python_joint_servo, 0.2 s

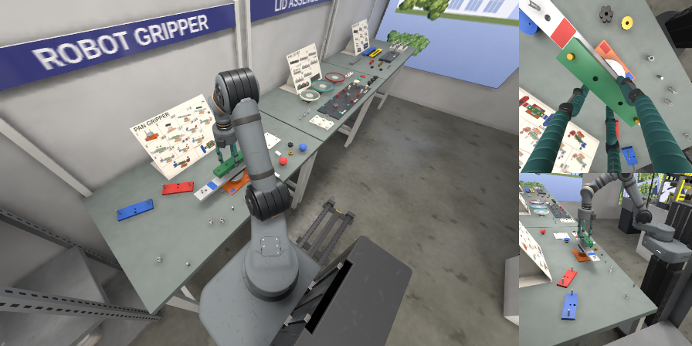R joints 44 -23 30 103 -14 55 -128, 519 -239 146, 0 0 -100, -100 -4 0, 63. Torso joints 813. Base. Camera -7 113 793, 44 -46 -77, -73 -69 0
arm.servo_j([0.767, -0.405, 0.516, 1.796, -0.251, 0.964, -2.231])
arm.gripper.move(0.063)
torso.move(0.813)
base.move(0.000, 0.000, 0.000)

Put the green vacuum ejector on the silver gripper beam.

arm.servo_j([0.767, -0.406, 0.516, 1.801, -0.250, 0.958, -2.228])
arm.gripper.move(0.052)
